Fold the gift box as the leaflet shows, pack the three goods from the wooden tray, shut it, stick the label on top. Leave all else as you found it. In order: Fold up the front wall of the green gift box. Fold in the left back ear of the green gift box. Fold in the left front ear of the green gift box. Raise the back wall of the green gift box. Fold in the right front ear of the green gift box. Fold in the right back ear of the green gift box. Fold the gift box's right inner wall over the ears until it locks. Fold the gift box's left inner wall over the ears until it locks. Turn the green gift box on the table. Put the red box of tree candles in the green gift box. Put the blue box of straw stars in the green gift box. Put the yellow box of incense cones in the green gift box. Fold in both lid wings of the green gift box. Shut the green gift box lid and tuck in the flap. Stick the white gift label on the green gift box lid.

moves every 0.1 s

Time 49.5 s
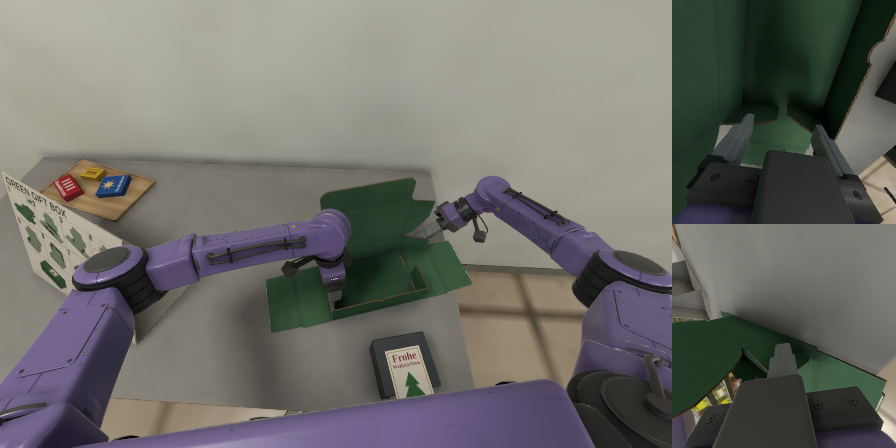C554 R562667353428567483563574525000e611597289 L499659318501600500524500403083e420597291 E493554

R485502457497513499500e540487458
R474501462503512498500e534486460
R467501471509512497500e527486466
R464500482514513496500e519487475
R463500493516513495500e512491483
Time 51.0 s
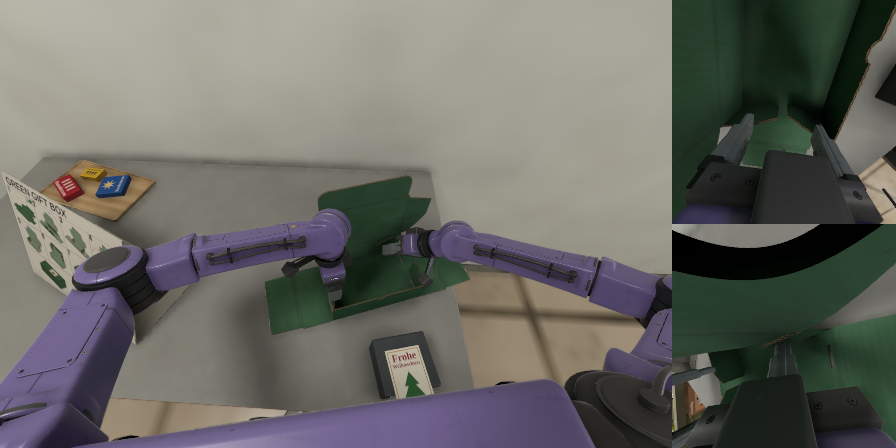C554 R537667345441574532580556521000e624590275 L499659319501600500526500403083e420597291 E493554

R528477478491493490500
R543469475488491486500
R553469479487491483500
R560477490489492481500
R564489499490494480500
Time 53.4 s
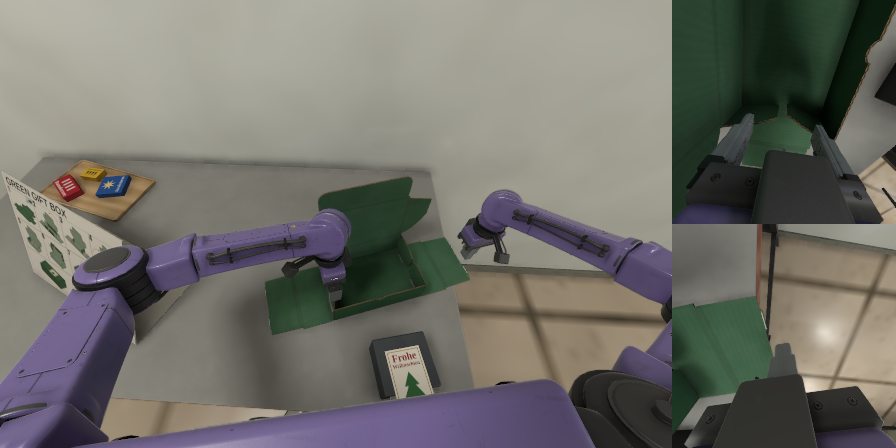C554 R597674345500600500597500525000e626584275 L499659318501600500525500403083e420597291 E493554

R499501502
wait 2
R500504500497499507500
R500507500495499515500
R500509500494499520500
R500508500494500522500
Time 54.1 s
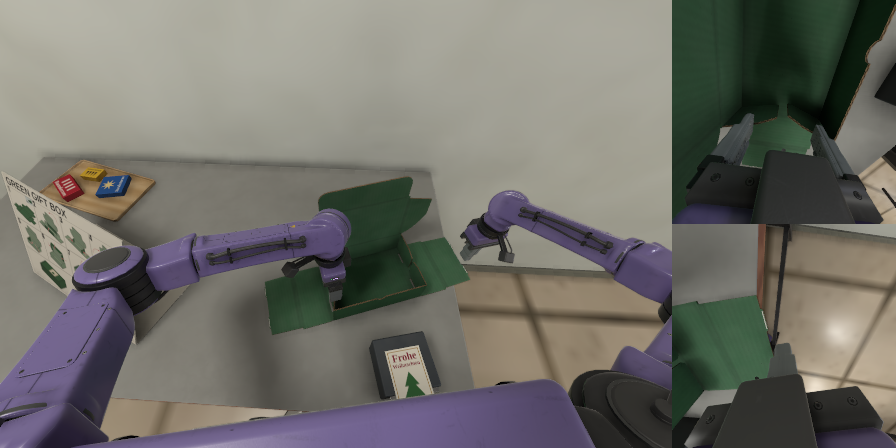C554 R597676345487599496596514526000e625585275 L499659318501600500525500403083e420597291 E493554

R500508500494500522500
R499508500494500522500
R495510500495500522500e491517507
R492512499495500521500e489520508
R489514498495500520500e486523510
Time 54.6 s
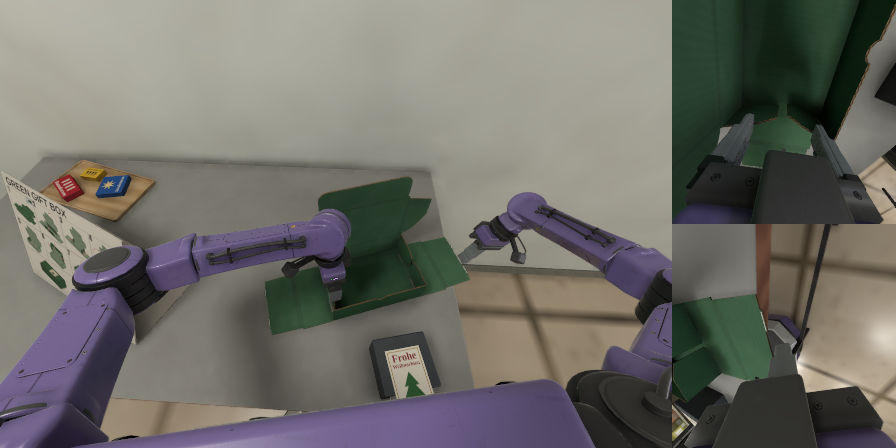C554 R596679344456589488586546523000e622590278 L499659318501600500525500403083e419597291 E493554

R489513498495500519500
R490507498496500514500
R492500499497500508500
R494492500
R494486501499500501500
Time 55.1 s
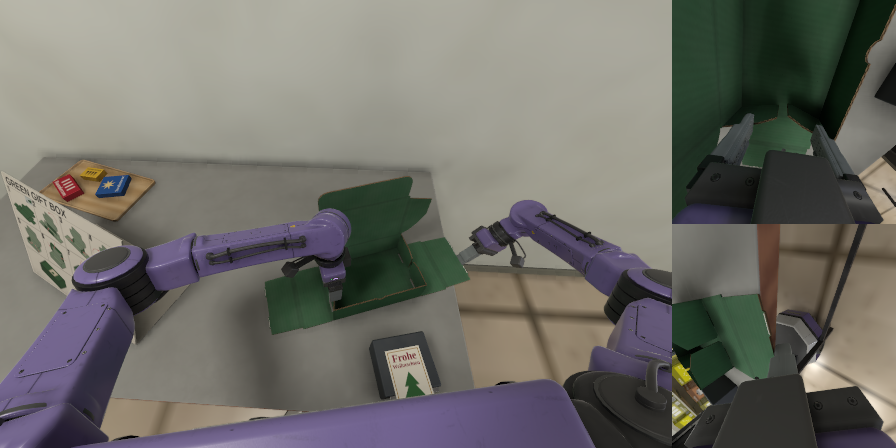C554 R592681343440578483575562521000e618596281 L499659318501600500525500403083e419597291 E493554

R490481501
R485477500500500500500
R481468500501500498500
R479460499501500495500
R478454498501500494500
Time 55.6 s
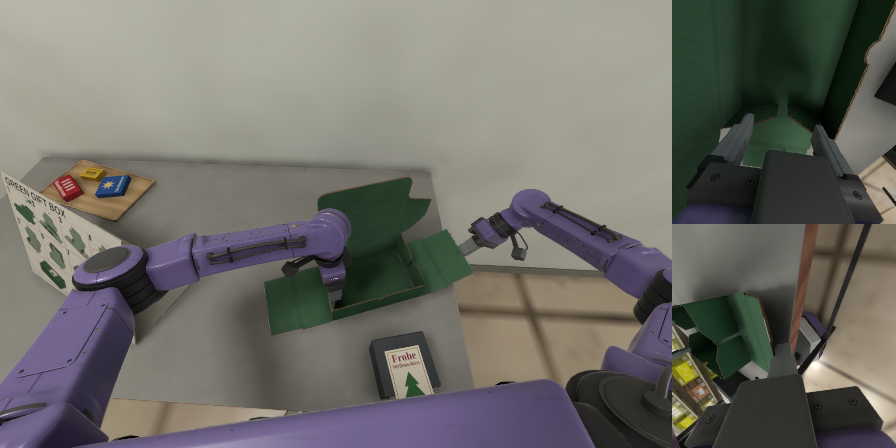C554 R587669343442580484577560521000e623588277 L499659318501600500525500403083e419597291 E493554

R474455495501500494500
R468458493501500494500
R462462491501500494500
R457468490501500494500e505492492
R454475489501500495500
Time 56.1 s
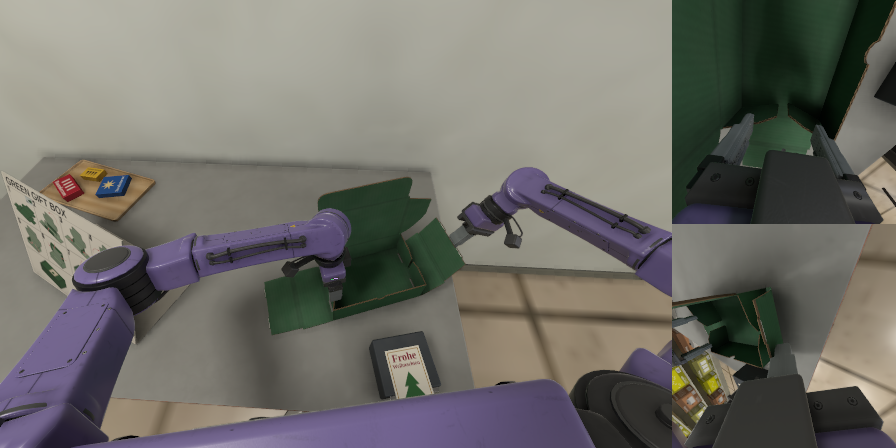C554 R573651339450585486582552522000e628580272 L499659319501600500525500403083e419597291 E493554

R452483489501500495500
R452490489501500495500
R454497489502500495500
R460503490502500495500
R473511494502500494500
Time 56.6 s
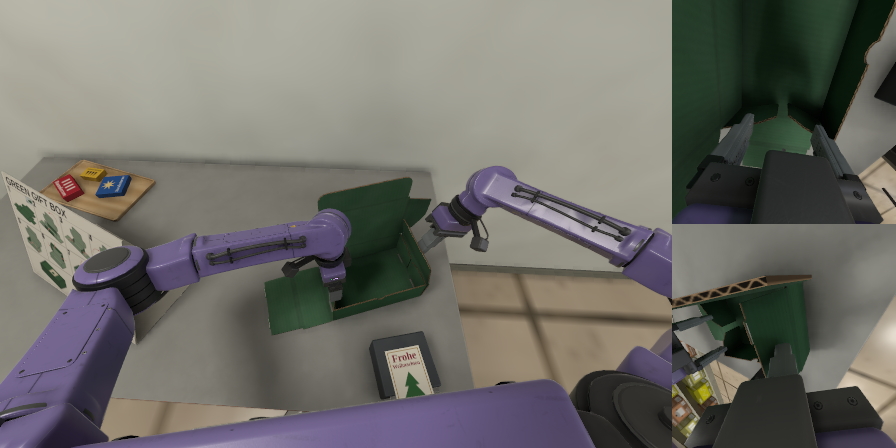C554 R554647334457590488586545523000e626580275 L499659318501600500525500403083e420597291 E493554

R486518498501500493530
R496523500501500492500
R502527502502500492540e494511506
R504526503502500492528
R507525503502500491532
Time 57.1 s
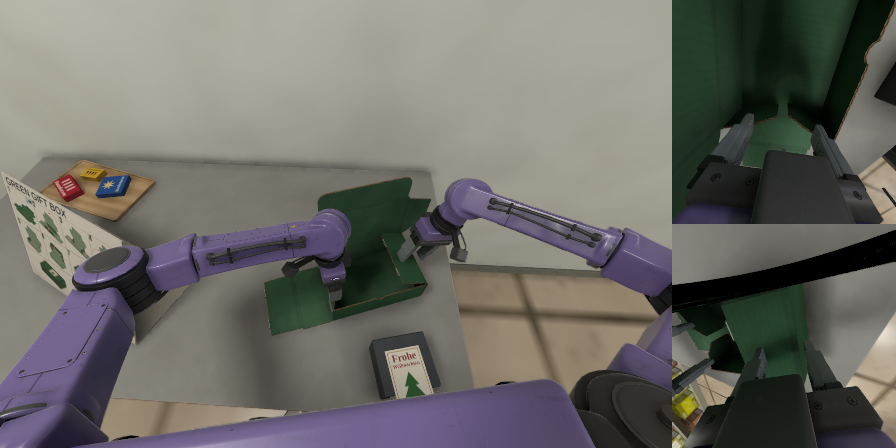C554 R550655333467594491591534525056e624584279 L499659318501600500525500403083e419597291 E493554

R506522503502500491500
R503521503503500491500
R499522505508501493500
R496522508513502494490
R494520512518503495500
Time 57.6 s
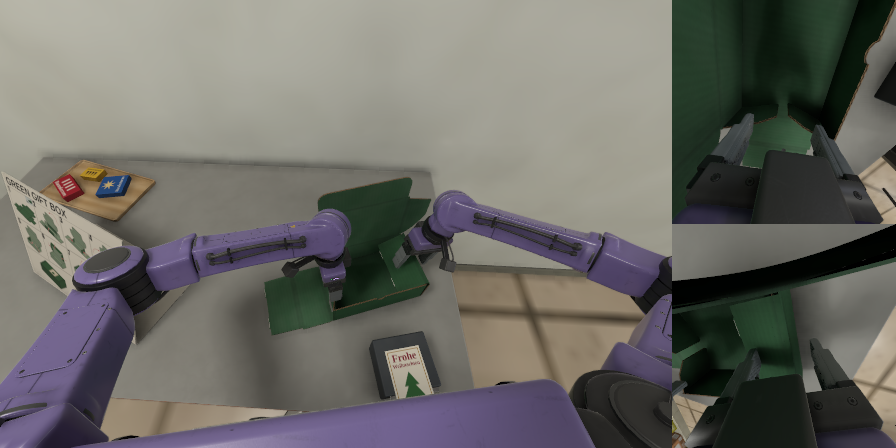C554 R551664334477597499594522526062e622586280 L499659319501600500525500403083e420597291 E493554

R495518516520503496490
R495516519522503496500
R497515521523503495491
R497514521522502494500e497513499
R497514519520501494492
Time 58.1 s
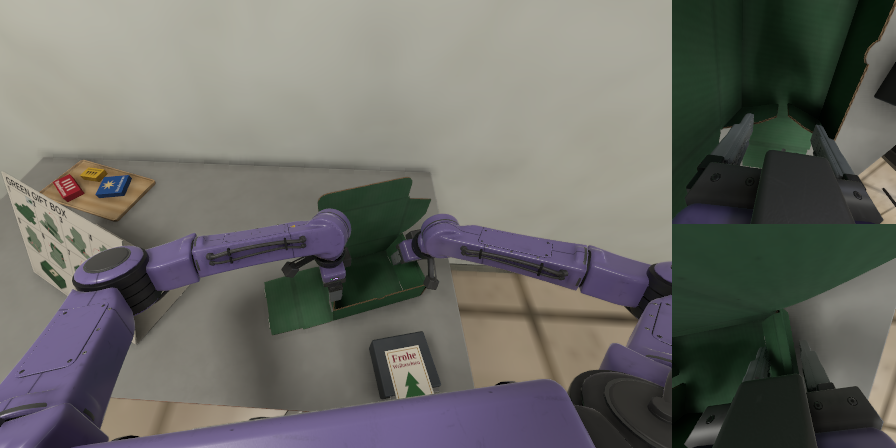C554 R549671341485594531596507526043e621589280 L499659319501600500525500403083e420597291 E493554

R498511515515500496500
R499508510509500498494
R502504506
R505504506502500499490
R507504506
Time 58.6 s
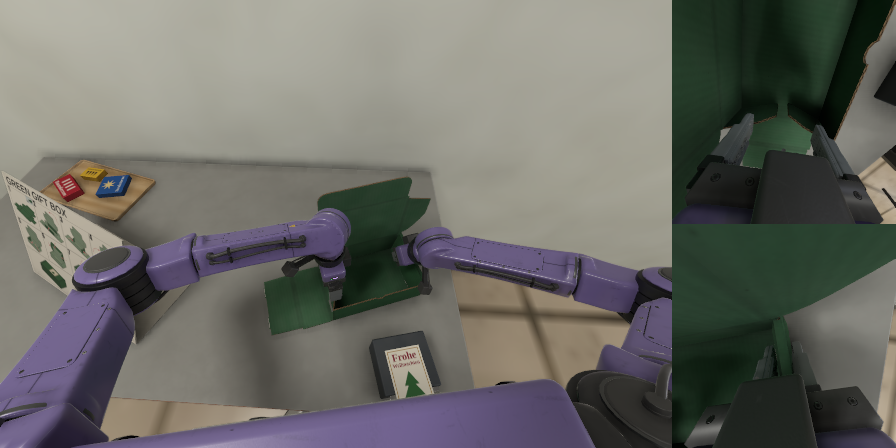C554 R549673345487589543596501527022e621592280 L499659319501600500525500403083e419597292 E493554

R506504505
R506503505500501499490
R506502504500501499490
R503502503500501499493
R503502503500500499493
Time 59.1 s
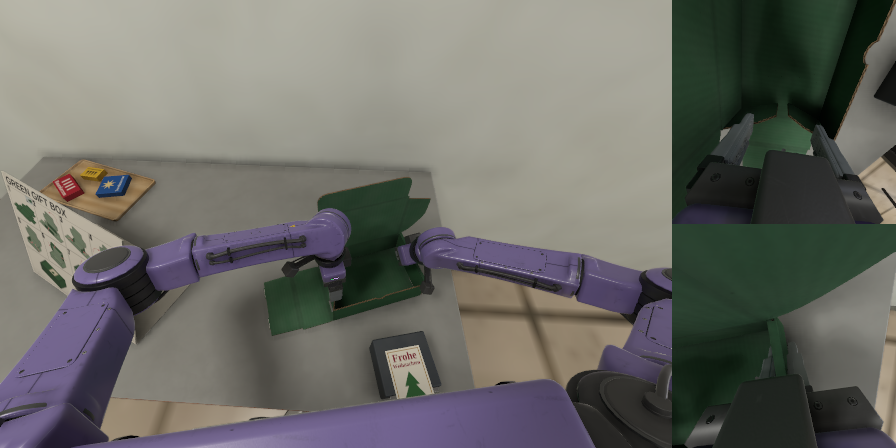C554 R550673345488589544596500527013e621591279 L499659318501600500525500403083e420597292 E493554

R503502503500500499494
hold
hold
hold
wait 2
R503503503500501500508
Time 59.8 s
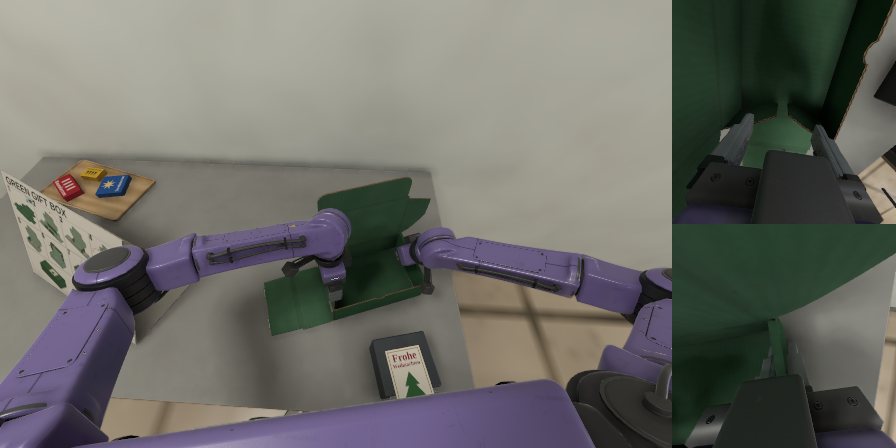C554 R550673345488589544596500527013e621591279 L499659318501600500525500403083e420597292 E493554

R503504503
R503505503
R503507503
R503510503499501500508
R503513503
R503516503499501499508
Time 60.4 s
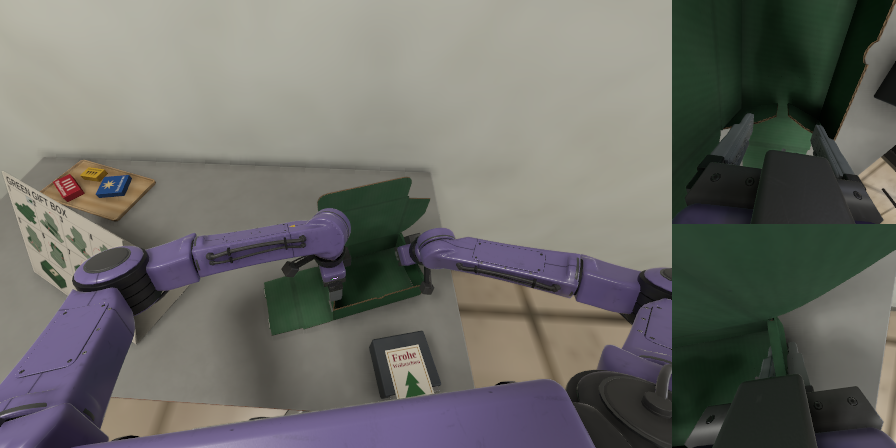C554 R550674346487589544596500527014e621592280 L499659319501600500525500403083e420597292 E493554

R503519502
hold
R503516503500501500508
R503516503
hold
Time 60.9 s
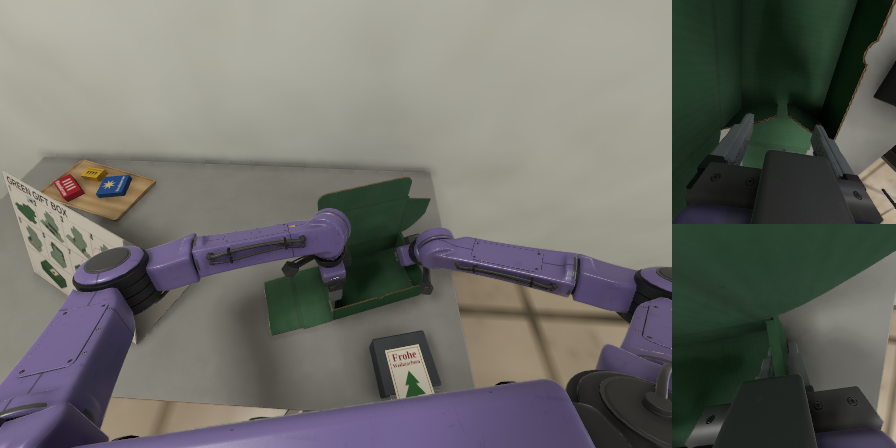C554 R551675346488590543596500527014e621592280 L499659319502600500526500403083e420597292 E493554

hold
hold
hold
R503515503501500500510
R503516503501500500503
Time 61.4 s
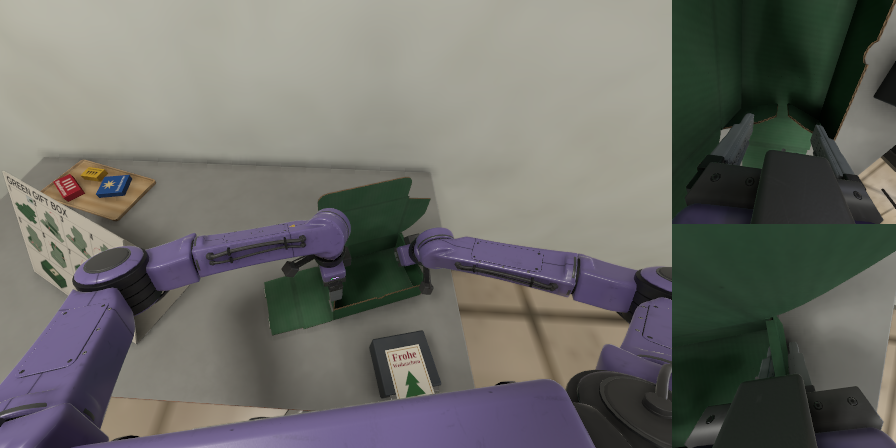C554 R551675346488590542596500527024e621592280 L499659319502600500526500403083e420597292 E493554

R503517503
R502517504
hold
hold
hold
hold
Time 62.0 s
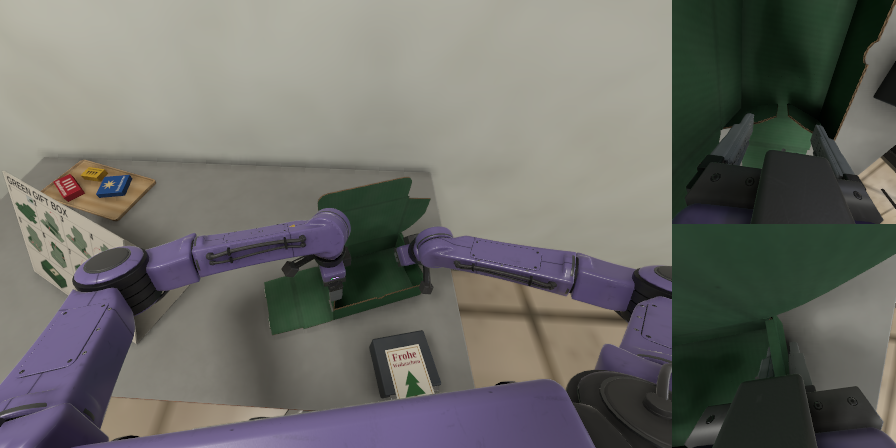C554 R551675346489590541596500527017e621592281 L499659319502600500526500403083e420597292 E493554

R502512504 L494498499500497501500e494497499
R502508504503501501491 L489483497500492500460e485491498
R502504504 L479479496500480497460e471489493
R502500504 L471481495500469494460e459490485
L464490493499461492460e452494477
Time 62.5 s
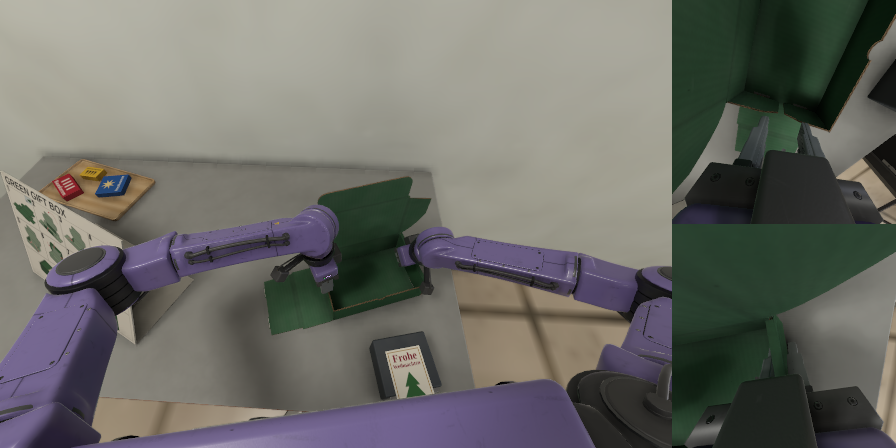C554 R551675345489591541597500526013e621591279 L493653316505600500544498410042e411594289 E493554

R501500504503500501494 L461494492499459491460e450495471
R500500502502500503500 L459496490498458490500e450496465
R501501502501499505500 L458498490497459489500e450496459
R501501502500499507500 L455501489495460487500e450496451
R501502501499500508500 L452505487494461485500e451495442
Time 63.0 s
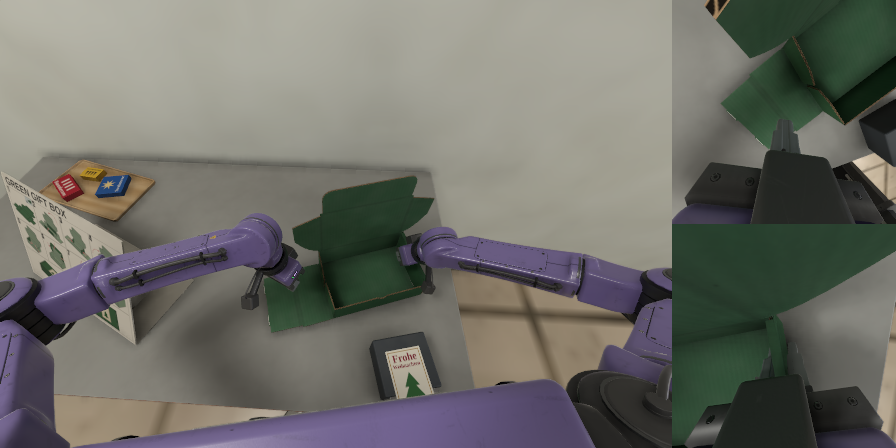C554 R551675345485590541596504526013e622591278 L475652312519598504587485453000e389592273 E493554

R501501501499500508500 L450507486493461484500e453491435
R501501501500500508500 L450509486492462483500e459486433
L455514488492465483500e469485439
L463520491493469483500e478486448
L478532495494476484500e489497465
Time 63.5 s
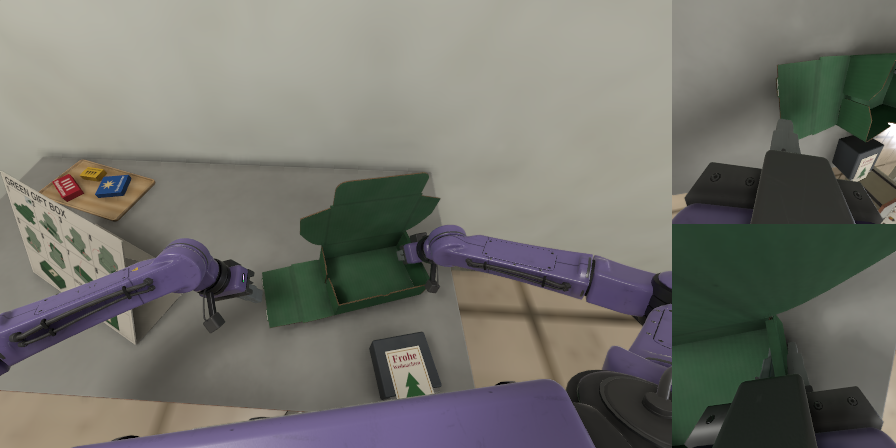C554 R551674345477589540596513526013e623590276 L456656306540591510591459506000e373587247 E493554

L491539499496482486500
L499532500498490491500
hold
hold
L501501500
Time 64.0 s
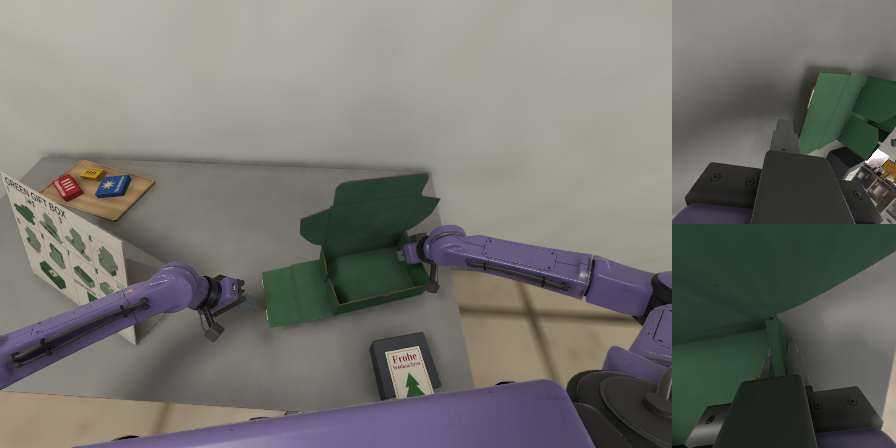C554 R551675345477589539596513526013e623590276 L453667306549586514583449522000e372589242 E493554

L501501500500500500500
hold
L501503501500500499500
L505513502501500496500
L510523503502500493500
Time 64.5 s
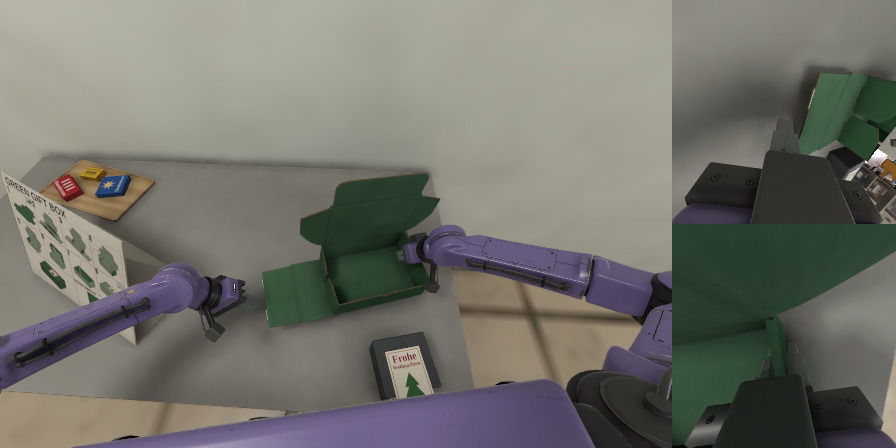C554 R551675345477589539596513526013e623590276 L454668306551585514582447522000e372590242 E493554

R500503501502500499500 L522523506502500490500
R500504501503500496500 L531513509503500490500
R500504501504500494500 L530490509502500495500
R500505501504500494500 L523469506500500501500e503500510
R496505500505499495500 L524455506499500505500
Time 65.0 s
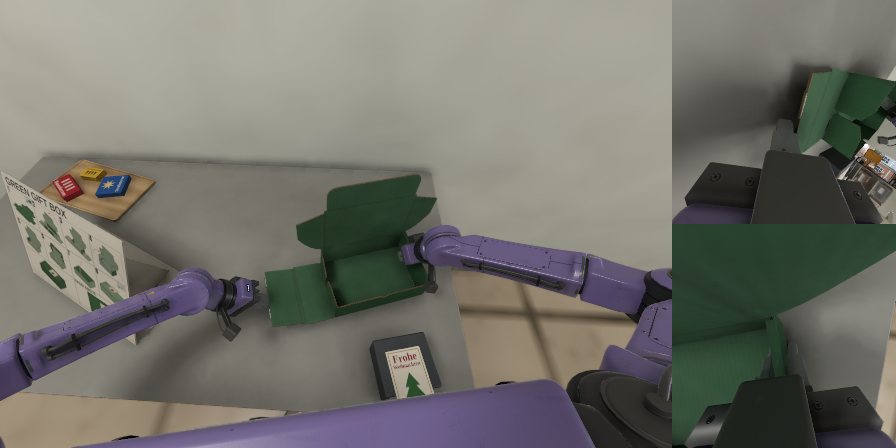C554 R552675345485590540597504526013e622591278 L464670309558579516577439521000e375594247 E493554

R496506500504499496500 L527454507498500506500
R497506501504500498500 L532457510498500506500
L537461512498500506500
L542467513498500506500e523505542
L546473514499500506500e529506546
